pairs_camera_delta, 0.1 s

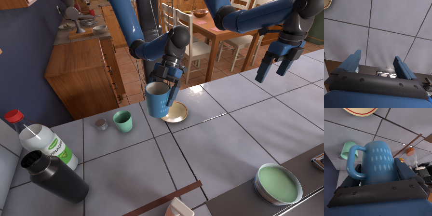R -13 -37 563, -32 92 21, 80 39 -45, 91. L 404 -122 555, 5 71 70, 93 -29 23, 94. Camera 559, -5 -71 -70

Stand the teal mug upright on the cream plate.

R: position x=+26 y=-11 z=+46 rotation rx=+0.2 ry=-1.5 rz=-2.0 grip=-15 | L: position x=+0 y=-1 z=+0 rotation rx=-0.1 ry=+0.0 rz=+0.0
